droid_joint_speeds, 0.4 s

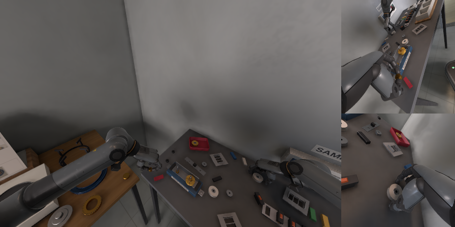R joints 11 74 -26 100 90 -45 -30, 540 -383 17, 1 -1 -100, 75 66 0, 33, tips 17 12 124, 27 80 125, 6 44 75, -13 41 66. L joints 6 61 -15 138 77 -71 -19, 419 156 122, 0 -1 -100, -33 95 -1, 4, tips 17 -31 107, 25 -58 109, 6 -45 65, -13 -42 58. Torso joints 693. Base. Camera 138 16 619, 83 15 -54, 18 -98 0

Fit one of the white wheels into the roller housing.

[0.00, 0.00, 0.00, 0.00, 0.00, 0.00, 0.00, 0.73, 0.000, 0.014, 0.000, 0.001, -0.016, 0.000, 0.000, 0.000, 0.000, 0.000, 0.000, 0.000, 0.00, 0.00, 0.00, 0.00, 0.00, 0.00, 0.00, 1.00, 0.000, 0.000, 0.000, 0.000, 0.000, 0.000, 0.000, 0.000, 0.000, 0.000, 0.000, 0.000, 0.000, 0.000, 0.000, 0.000]
